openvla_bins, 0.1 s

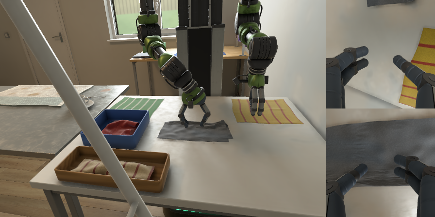R 125 59 826, 8 90 42, -98 0 20, 44, tips 0 -31 146, 12 30 147, -12 30 146. L 353 8 788, 0 99 10, 20 -10 97, 41, tips 0 30 145, 12 -28 147, -12 -28 147. Base. Camera 451, -7 -90 -42

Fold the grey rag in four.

129 131 129 128 128 128 89 128 128 128 128 128 128 128 128 128 128 128 128 128 128 128 83 128 128 128 128 128 128 128 128 128 128 128 128
